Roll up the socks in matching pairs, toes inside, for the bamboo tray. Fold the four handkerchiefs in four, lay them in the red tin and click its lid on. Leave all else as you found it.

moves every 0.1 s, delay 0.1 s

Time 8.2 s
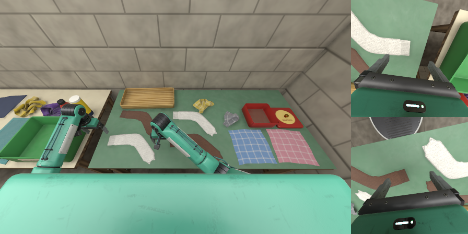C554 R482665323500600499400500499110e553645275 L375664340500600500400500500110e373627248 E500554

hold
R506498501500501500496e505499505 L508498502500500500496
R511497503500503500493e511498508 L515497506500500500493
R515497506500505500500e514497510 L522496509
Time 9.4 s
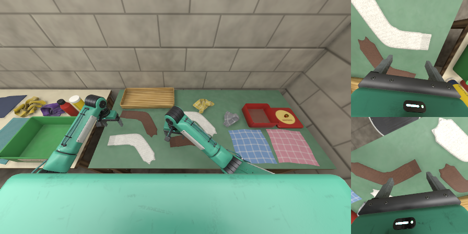C554 R499662332500600499402500518092e570641282 L400661353500600500400500499092e377626265 E500554

R531493513500510500496e522494505 L545493520500500500496e521501533
R532493513500510500500e522494504 L547493520e525501534
R534493514501510500497e527491507 L548493521500501500497
R533493514501510500500e533485512 L549493521
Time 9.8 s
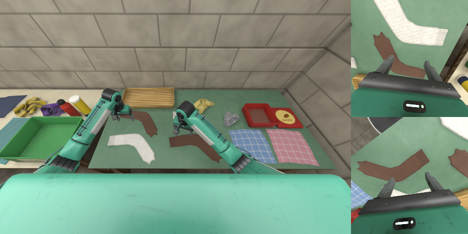C554 R512659338500600499405500532085e580639284 L419659361499600500400499499085e385626278 E500554

R534493515500510500496e537480515 L549492522501500500496
R535493515500510500500e538478514 L550493522
R534493515500510500497e537476513 L549493522500500500497
R533492514500510500500e537474512 L548493522
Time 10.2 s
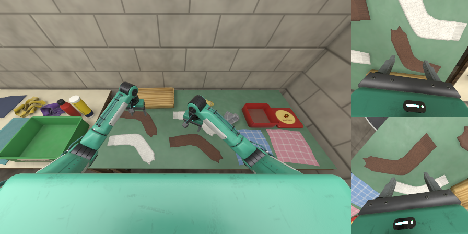C554 R526657344500600500411500546078e594632289 L439656371499600500400499500078e399627291 E500554

R533492514500510500496e536473511 L548493521500500499496
R532493514500510501500e534473509 L547494520
R531493513500510501497e528477505 L546493520501500500497
R531493513500510500500 L544493520
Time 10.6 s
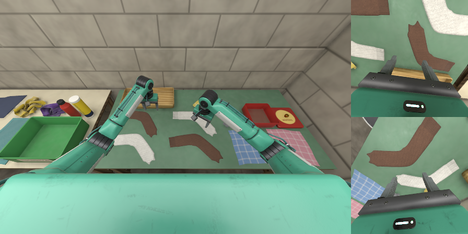C554 R540654351500600500419500558071e609621293 L459654381500600499400500500071e415623303 E500554

R529493512500509500496 L543494519501500500496
R527494512500509500500 L541494518
R526494512501509500496 L539494518500500500496
R525494511501508499500 L536494517
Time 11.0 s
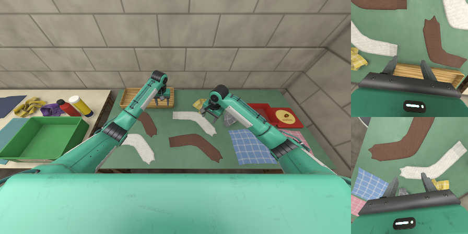C554 R552652357499600499428500569064e616616292 L477652390499600500400499500064e430617312 E500554

R524494509500507499497 L534494515501500499497
R521495508500506500500 L530495513501500499500
R518495508500506500496 L527496512501500500496
R515496507500505500500 L523496510
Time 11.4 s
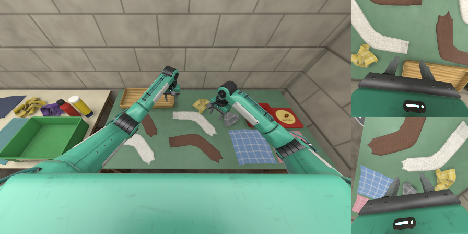C554 R562650361500600500436500577057e620614291 L492650397500600500400500500057e444609318 E500554

R513496506500505500497 L520496508500500500497
R510496504501504500500 L515497506
R507496503501503499500 L511497505
R504498501 L505497502
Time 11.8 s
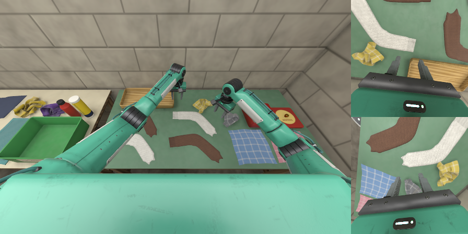C554 R568649364499600500441500581050e622612290 L501649401499600499400499499050e453602321 E500554

L501498499
hold
hold
hold
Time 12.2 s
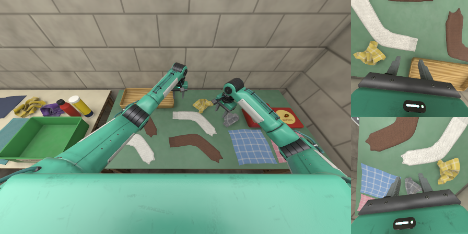C554 R569649365500600500442500582050e622612290 L503649402499600500400499499050e455600322 E500554

hold
R498498498 L498498498
hold
R498498498
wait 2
